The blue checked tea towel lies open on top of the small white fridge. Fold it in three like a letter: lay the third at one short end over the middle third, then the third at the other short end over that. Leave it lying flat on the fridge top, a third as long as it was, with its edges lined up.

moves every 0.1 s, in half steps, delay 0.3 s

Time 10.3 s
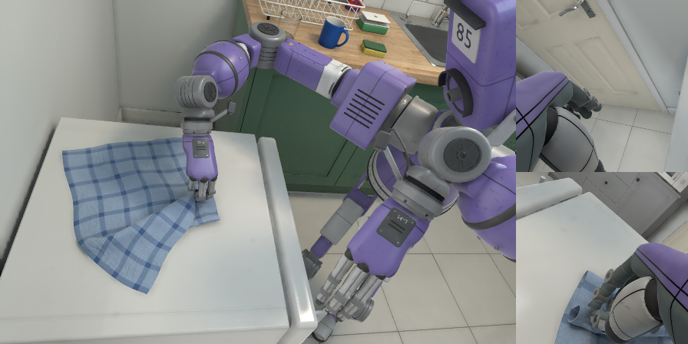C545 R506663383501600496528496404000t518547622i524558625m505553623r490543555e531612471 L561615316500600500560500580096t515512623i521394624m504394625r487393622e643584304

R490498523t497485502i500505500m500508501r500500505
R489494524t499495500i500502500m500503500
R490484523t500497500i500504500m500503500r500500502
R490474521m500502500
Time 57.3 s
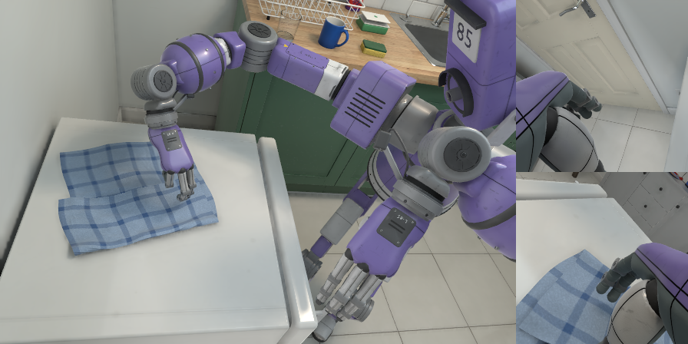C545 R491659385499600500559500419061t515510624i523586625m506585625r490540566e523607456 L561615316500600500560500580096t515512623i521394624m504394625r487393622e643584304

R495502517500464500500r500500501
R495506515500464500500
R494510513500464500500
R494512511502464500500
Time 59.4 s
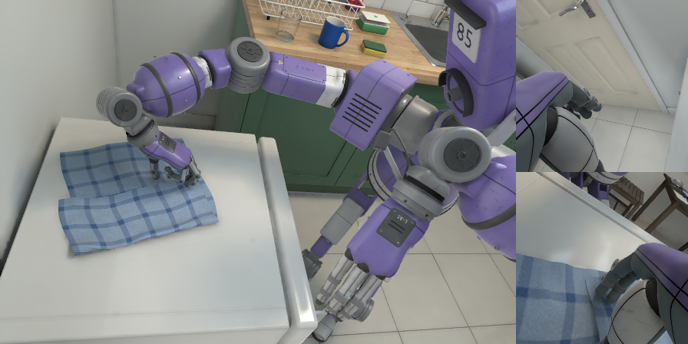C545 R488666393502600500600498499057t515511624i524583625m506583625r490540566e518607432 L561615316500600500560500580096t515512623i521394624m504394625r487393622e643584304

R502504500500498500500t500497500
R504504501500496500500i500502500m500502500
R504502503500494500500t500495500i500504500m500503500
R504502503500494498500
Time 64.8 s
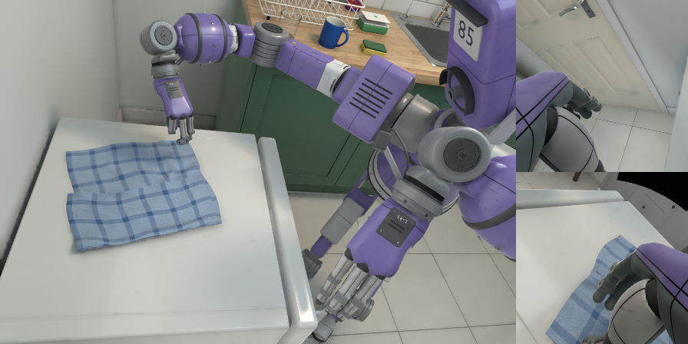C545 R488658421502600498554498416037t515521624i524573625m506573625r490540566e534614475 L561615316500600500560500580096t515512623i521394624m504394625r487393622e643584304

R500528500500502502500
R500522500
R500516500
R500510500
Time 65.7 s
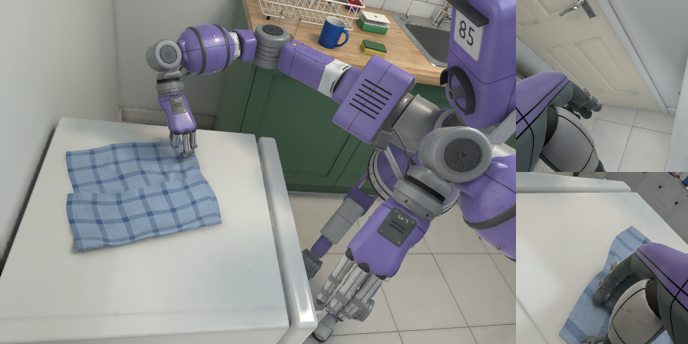C545 R489666421501600498553498415038t515520624i524573625m506573625r490540566e535615477 L561615316500600500560500580096t515512623i521394624m504394625r487393622e643584304

R503508496t502523494i499490498m500491497
R503508496t502521494i499490498m500490497r500500497
R503506496i499492498r500500497
R503504496t500507498i500495499m500495499r500500497
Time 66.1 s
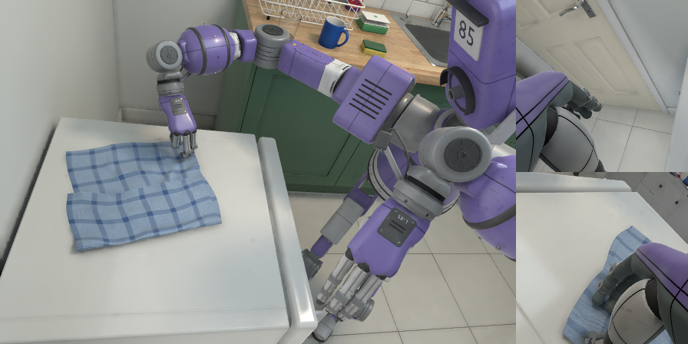C545 R489666420501600498553498415019t516533622i523567624m506567623r490540564e535615477 L561615316500600500560500580096t515512623i521394624m504394625r487393622e643584304

R503502496t500504500i500496500m500496500r500500497
R503502496t500504500i500496500m500496500r500500497
R503502496t501505499i500496500m500496500
R503502496t501507498i499495499m500495499r500501497
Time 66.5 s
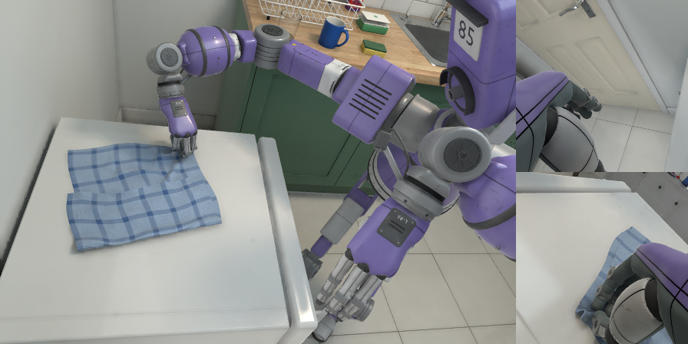C545 R490667419501600498553498415000t517546618i523558622m506559622r490540560e535615476 L561615316500600500560500580096t515512623i521394624m504394625r487393622e643584304

R503504494t501508497i499494499m500495499
R503504494
R503504496t501509497i499493498m500496499r500501499
Rt501510496m500496499
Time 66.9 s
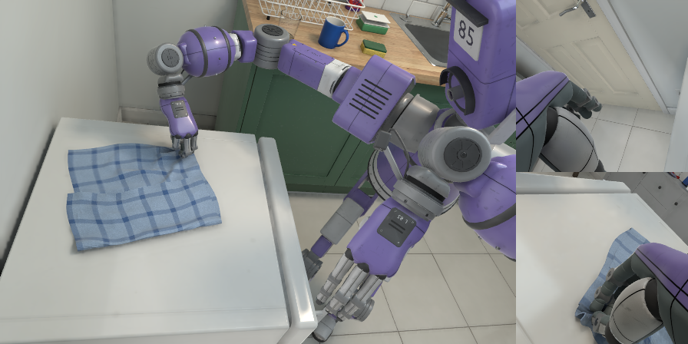C545 R490666418501600498553498415000t516546620i523557623m506555622r490541557e535615476 L561615316500600500560500580096t515512623i521394624m504394625r487393622e643584304

Ri499493498r499502499
Rt501511496i499492498m500495498
R500502500
R500488498t501512495
R503470494t501513495i499492497m499494498
R506454487i499491497
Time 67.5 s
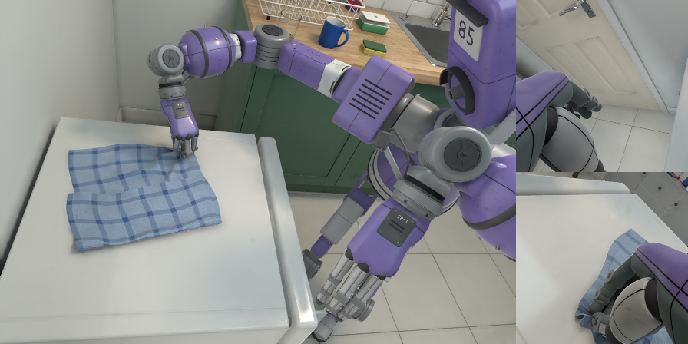C545 R491666417501600498553498415000t516545621i523556624m506554623r489543555e535615477 L561615316500600500560500580096t515512623i521394624m504394625r487393622e643584304

R509450483
R506466487i498491497m500495498
Rt501510496
Ri498491496
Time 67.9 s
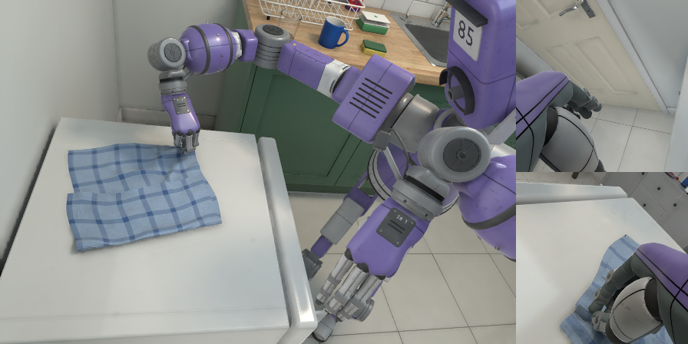C545 R492659415501600498553498415000t516549620i523555625m506552623r489543555e535615476 L561615316500600500560500580096t515512623i521394624m504394625r487393622e643584304

Rt502511495i499490496m500495497
Rm499494497
R503496494
R510488481t501511495
R516480466
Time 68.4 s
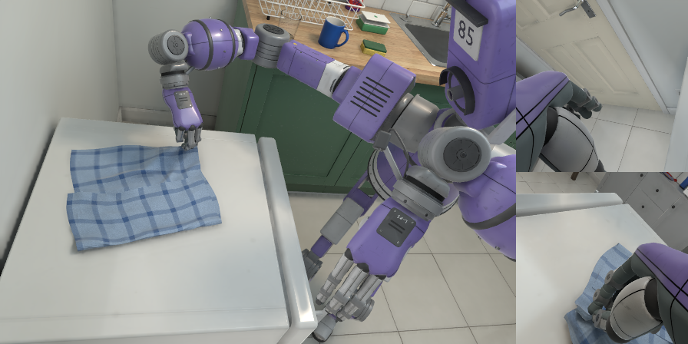C545 R492656414501600498553498415000t516549621i524555625m506552623r489544555e535615476 L561615316500600500560500580096t515512623i521394624m504394625r487393622e643584304

R521474455
R521474455t499492504i500499501m501501502r501497511
R513486474498498498500t499493504i500498501m501500502
Ri499496501m501499502
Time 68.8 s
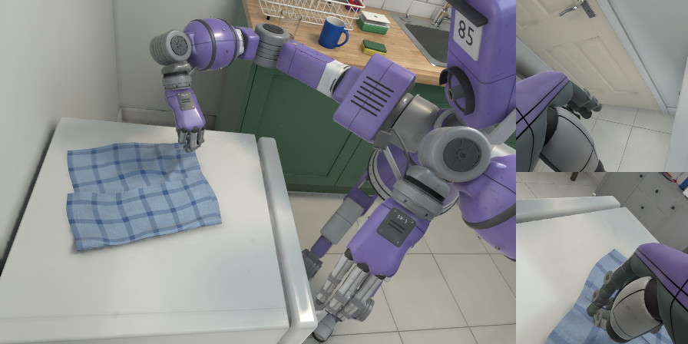C545 R495654410501600498553498415000t516550620i524553624m505551623r489544555e534614475 L561615316500600500560500580096t515512623i521394624m504394625r487393622e643584304

Rt500502499i498495498m500498499r500500501
R500500502t500508497i498493497m500496497r500500498
R493504515t500500499i500502500m500503499
R484506530500502502500t499485502i500511500m501514501r500500501
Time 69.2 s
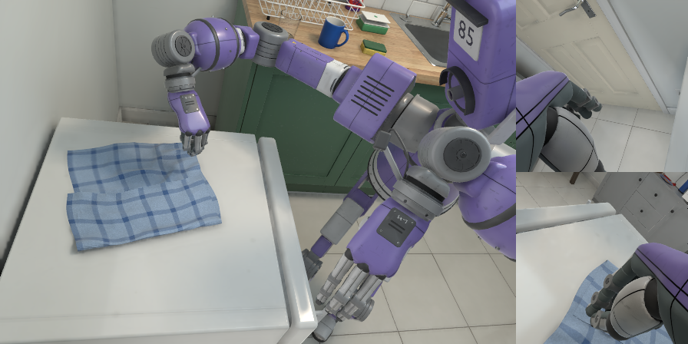C545 R497651405502600498553497416000t516546623i525553626m506551625r490540566e533612474 L561615316500600500560500580096t515512623i521394624m504394625r487393622e643584304

R479510539t499473502i501518500m500516501
R481510539i499515500m500518501
R481510537i499510499
R481508537
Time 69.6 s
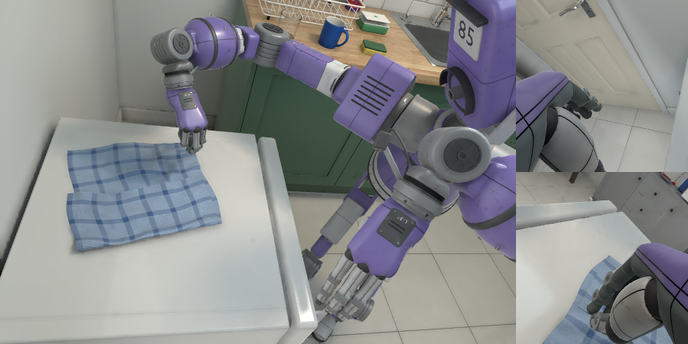C545 R495652409501600498553497415004t516540623i524559626m506559625r490540565e533613475 L561615316500600500560500580096t515512623i521394624m504394625r487393622e643584304

R479508537
R481508535i500501500
R488506522
R497502508
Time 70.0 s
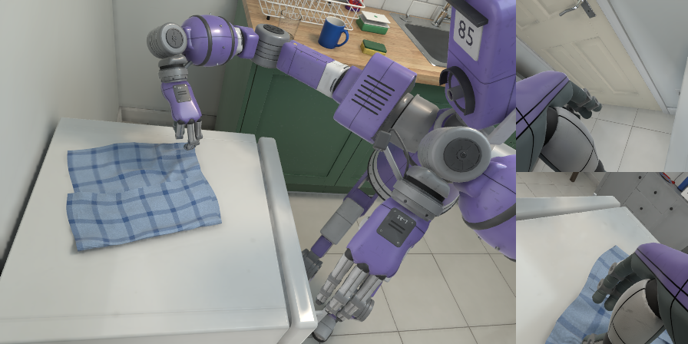C545 R490654418501600497553497415037t515521624i524572625m506573625r490540566e534615476 L561615316500600500560500580096t515512623i521394624m504394625r487393622e643584304

hold
hold
R500498500502508500500
R500496500502516500500
R500492500500524500500
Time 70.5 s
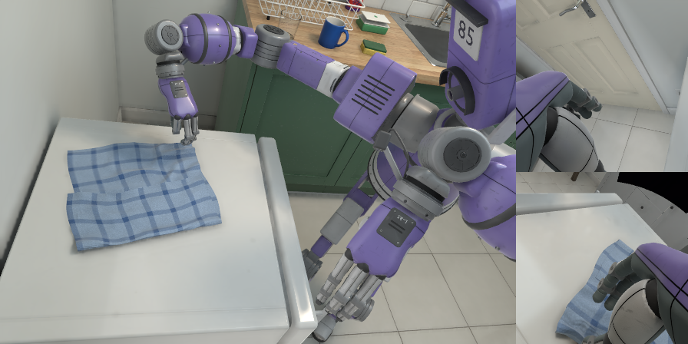C545 R489655421501600498553497415037t515520624i524573625m506573625r490540566e535615476 L561615316500600500560500580096t515512623i521394624m504394625r487393622e643584304

R500492500500528500500
R500492500500524500500
R500494500500518500500
hold
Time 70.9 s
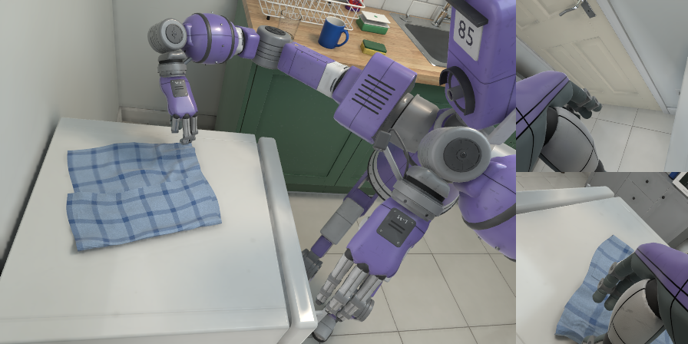C545 R489654421501600498544498410037t515520624i524573625m506573625r490540566e536616478 L561615316500600500560500580096t515512623i521394624m504394625r487393622e643584304

hold
hold
R503510492500488500500t500504500i500496500m500496500
R507522485500474498500t500506499i500498500m500497499
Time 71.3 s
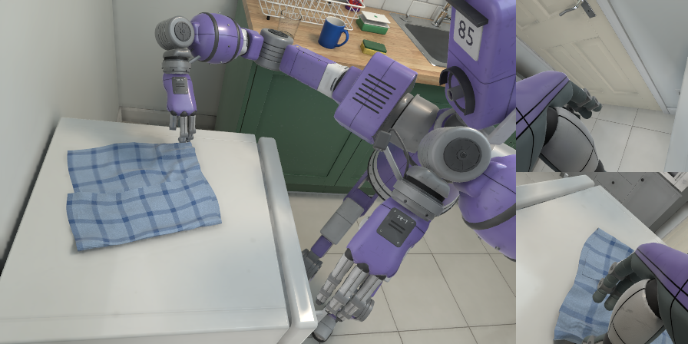C545 R489653421500600498531498405037t515520624i524573625m506573625r490540566e538619480 L561615316500600500560500580096t515512623i521394624m504394625r487393622e643584304

R508528481500468498500t500502500m500498500
R508528481500470500500t500503500i500499500m500498500
R504530489500480500500t501510498i499495499m500495499r500500498
R501534496t500501500i500499500m500499500r500499500
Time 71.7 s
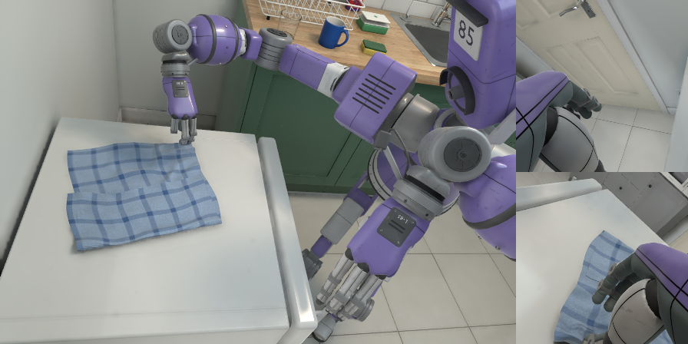C545 R490656419502600499542498409031t515524624i524570625m506570625r490540566e536616477 L561615316500600500560500580096t515512623i521394624m504394625r487393622e643584304

R500532500t500507499i500496500m500496499r500500499
R500526500t499495501i501501501m500502501r500500501
R500520500
R500516500i500502500r500500501
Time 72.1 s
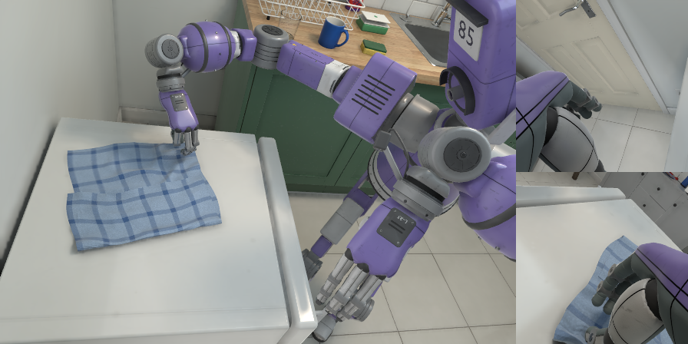C545 R490661417502600499553498415022t516530623i523567625m506567624r490540565e534615476 L561615316500600500560500580096t515512623i521394624m504394625r487393622e643584304

R500510500
R500506500
Rt500498501
hold
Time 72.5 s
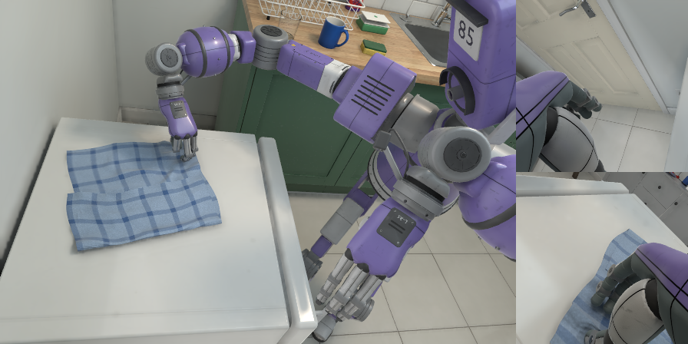C545 R490666417502600499553498415027t515526624i524568625m506568625r490540566e534615476 L561615316500600500560500580096t515512623i521394624m504394625r487393622e643584304

Rt500498501
hold
Rt500501500i500498500m500498500
R500508500t500506499m500497499
R502508498t501513497i499494499m500494498r500500497
Rt502521494i499491498m500491497
R503506496t502519494i499491498m500491497r500500497
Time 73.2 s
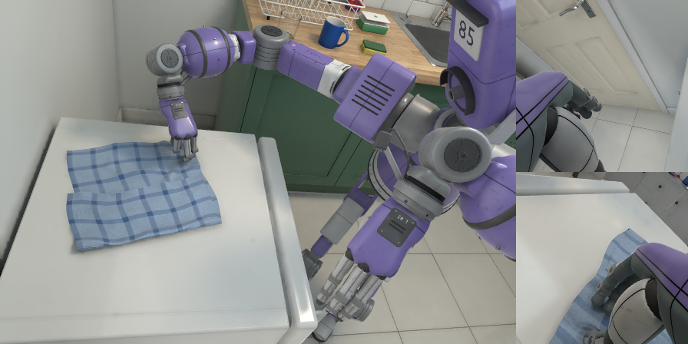C545 R490666417501600499553498415027t515526624i524568625m506568625r490540566e534615475 L561615316500600500560500580096t515512623i521394624m504394625r487393622e643584304

R503504496t501513496i499493498m500493498r500500497
Ri500495499m500495499
R500502498t501507498i500495499m500495499r500500497
R503502496t501508497i499494498m499495498r500500497
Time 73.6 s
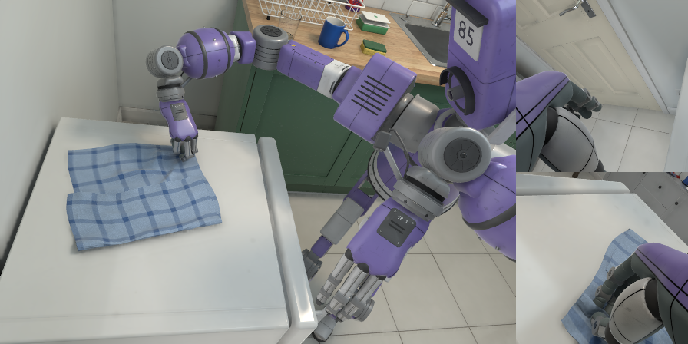C545 R491666416502600499553498415000t517545619i523559623m506558622r490540563e534615475 L561615316500600500560500580096t515512623i521394624m504394625r487393622e643584304

R503502496t501509496i499493498m499494498
R503502496r500501498
Rr500501498
R503502496t502510496m500494498
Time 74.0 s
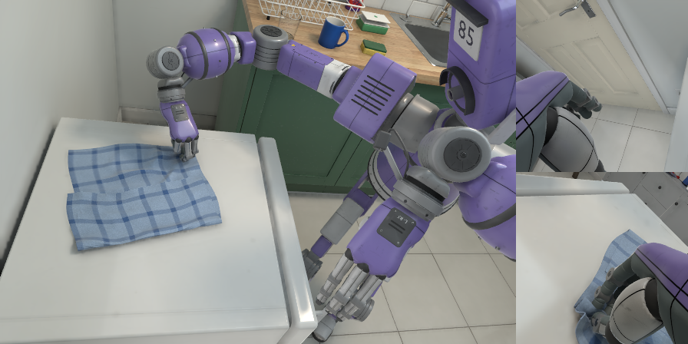C545 R491666415502600499553498415000t516545620i523558623m506557623r490540559e534615475 L561615316500600500560500580096t515512623i521394624m504394625r487393622e643584304

R503502496t502511496i499494498r500501499
R503502496i499493498
Rm500494497r500502499
Rt502512495m500493497
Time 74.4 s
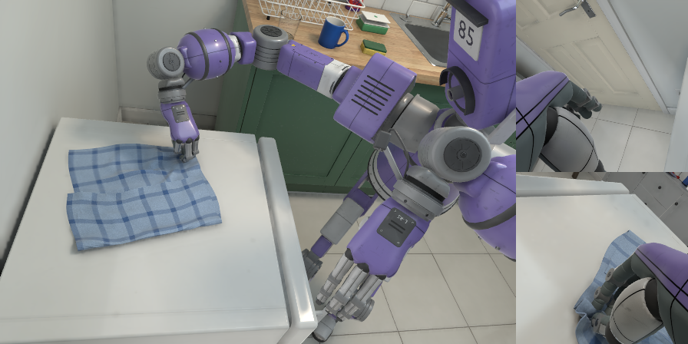C545 R492666414502600499553498415000t516545620i523557623m506555623r490542557e534615476 L561615316500600500560500580096t515512623i521394624m504394625r487393622e643584304

Ri499493498
R500500500
R500486498
R503470496t502513495i498493498m500493497
R506454491
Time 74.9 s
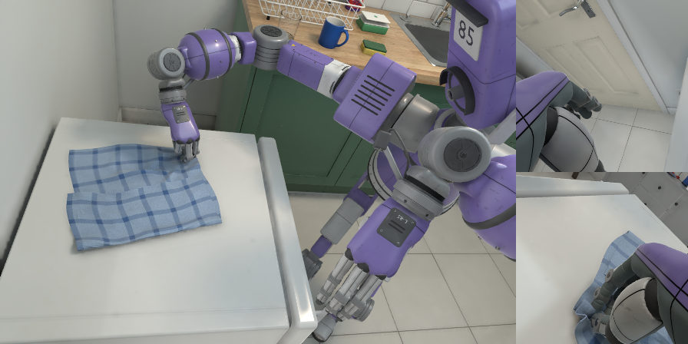C545 R492666414502600499553498415000t516544621i523556624m506555624r490543556e534615475 L561615316500600500560500580096t515512623i521394624m504394625r487393622e643584304

R508450487i498492497m500492496
R504464489t502514494i499491497
hold
hold
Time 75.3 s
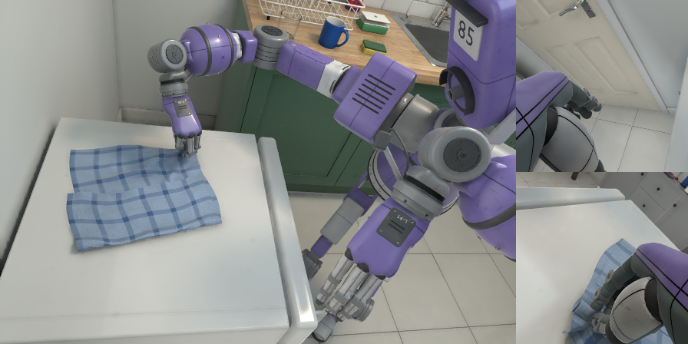C545 R493659413502600499553498415000t516545621i523556625m506555624r490543556e534615476 L561615316500600500560500580096t515512623i521394624m504394625r487393622e643584304

R500500500m498491496
hold
R503500494m499491496
R509498483500500502500t502515494
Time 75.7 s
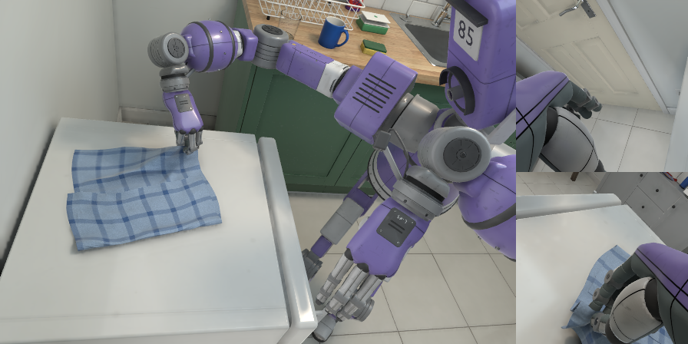C545 R493656412502600499553498415000t516545622i524556625m507555624r490543556e534615475 L561615316500600500560500580096t515512623i521394624m504394625r487393622e643584304

R515492472
R521484463498498502500i498491497
R522480459
R522482457m499491495
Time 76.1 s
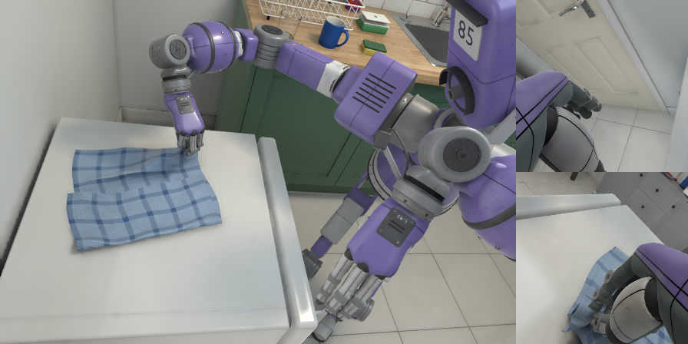C545 R495656409501600499553498415000t516545622i524556625m506555624r490543556e534615475 L561615316500600500560500580096t515512623i521394624m504394625r487393622e643584304

R522492457t502515493m499490495
R522502457
R522512457
R522520457498500498500
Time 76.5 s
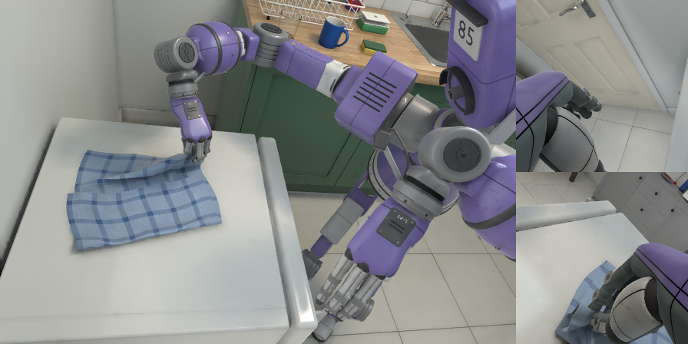C545 R500652400500600498553498415000t516545622i524555625m505555624r490543556e532612473 L561615316500600500560500580096t515512623i521394624m504394625r487393622e643584304

R522522459
R519516463
R518512469
R513520474498500500500
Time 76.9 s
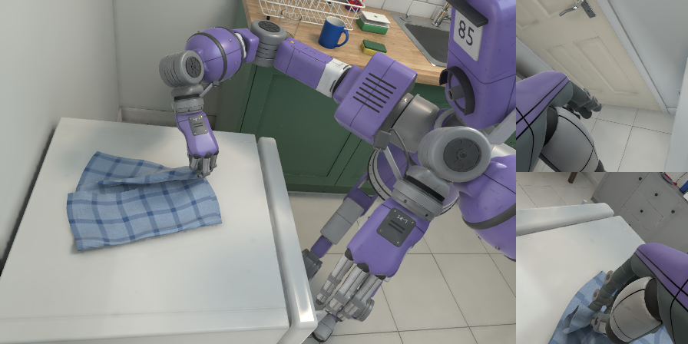C545 R504655392502600498553497415000t515545622i524555625m505554624r490543556e530611471 L561615316500600500560500580096t515512623i521394624m504394625r487393622e643584304

R510526481
R506524489498500500500
R505516493t502514494m500491496
R504508491t501507498i498495498m500495498r500498504
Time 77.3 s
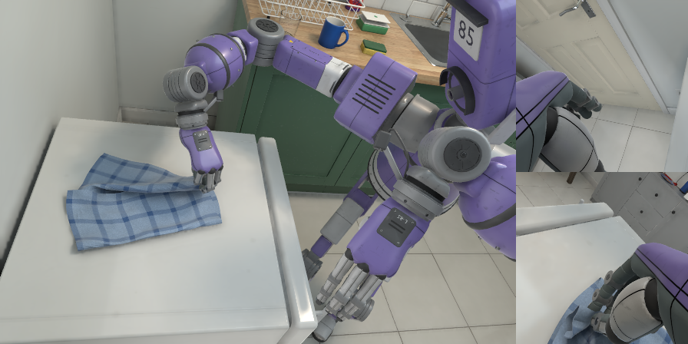C545 R507659385502600497553497415000t515545622i524555625m505554624r490543556e529609468 L561615316500600500560500580096t515512623i521394624m504394625r487393622e643584304

R505502487t500495501i499502500m501503500r500499506
R507500485t500489502i500505500m501506500r500498508
R509498483t499488502
R510496477t499490502i500505501m500506501r500499504
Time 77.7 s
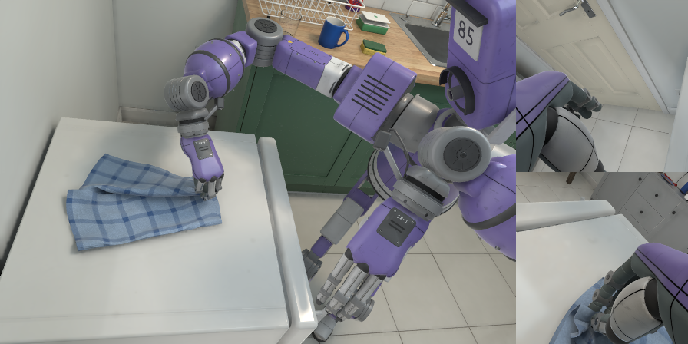C545 R508662383502600497553496416000t515544622i524556625m506554625r490542558e528608467 L561615316500600500560500580096t515512623i521394624m504394625r487393622e643584304

R511490474t500494501i500504501e492496488
R511482476t500497500i500503500r500499502e492496488
R505472483500502500500t500497500i500503500m500503500e493496493
R495466495500506500500t500493500i500508500m500508500
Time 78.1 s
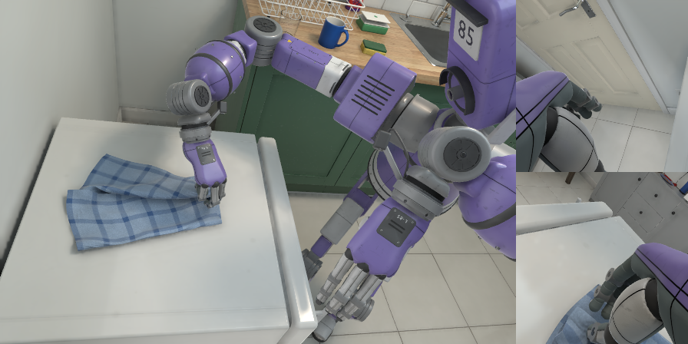C545 R510661379502600497553496415014t515532625i524561626m506561625r490541565e527607464 L561615316500600500560500580096t515512623i521394624m504394625r487393622e643584304

R476464508500510500500t500491500i500510500m500510500
R448462519500514500500
R425468529500518500500
R417476531500520500500i500501500
